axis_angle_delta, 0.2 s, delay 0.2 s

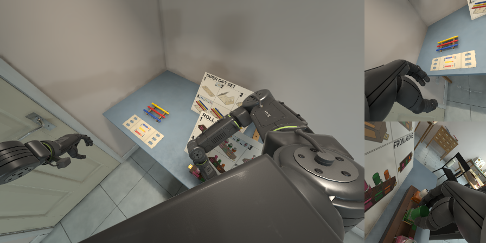R 194 -201 95, 0 0 -100, -94 -35 0, 19, tips 12 22 105, 20 53 106, 5 53 107, -8 33 56, -18 32 50. L 423 242 320, 0 0 -100, -94 33 0, 36, tips 13 -15 104, 20 -63 105, 6 -63 105, -8 -34 55, -18 -32 50. Base. Camera 120 -27 759, 53 -22 -82, -38 -92 0

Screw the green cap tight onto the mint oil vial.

right position: -0.1 0.0 -0.1; rotation: 0.00 0.00 -1.00 31.4; gripper: 0.1; thumb: 0.3 2.5 -1.0; index: -0.2 -1.2 -0.4; middle: -0.1 -1.1 -0.6; ring: 0.0 0.0 -0.3; little: 0.1 0.0 -0.3
left position: 0.0 0.0 0.0; gripper: 3.6; thumb: 0.0 0.0 0.0; ring: 0.0 0.0 0.0; little: 0.1 0.0 0.0
base: 0.0 0.0 0.0
